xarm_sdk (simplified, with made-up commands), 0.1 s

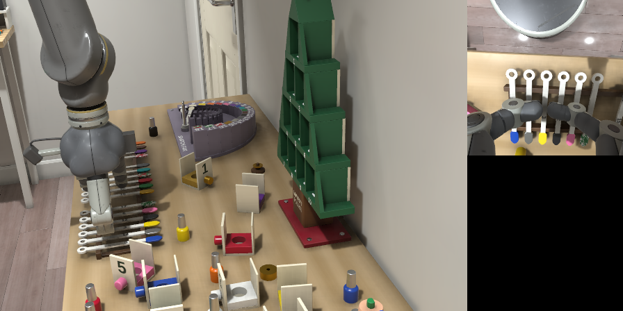R 395 -176 29, 0 0 -100, 53 85 0, 5, tips 0 -15 158, 30 124 157, 0 13 160, -30 123 159. Camera -6 -944 513, 61 68 -41, 72 -69 -6
arm.set_servo_cartesian([395.0, -175.6, 29.5, 180.0, -0.2, 148.2])
arm.set_gripper_position(27)
arm.move_thumb(0.0, -15.3, 157.9)
arm.move_index(30.3, 124.5, 157.2)
arm.move_middle(0.0, 12.8, 159.9)
arm.move_ring(-30.3, 122.7, 158.8)

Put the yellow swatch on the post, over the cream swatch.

arm.set_servo_cartesian([395.6, -175.6, 25.4, 179.8, 0.0, 148.2])
arm.set_gripper_position(29)
arm.move_thumb(0.0, -15.3, 158.0)
arm.move_index(30.3, 124.5, 157.4)
arm.move_middle(0.0, 12.4, 159.8)
arm.move_ring(-30.3, 125.1, 156.8)
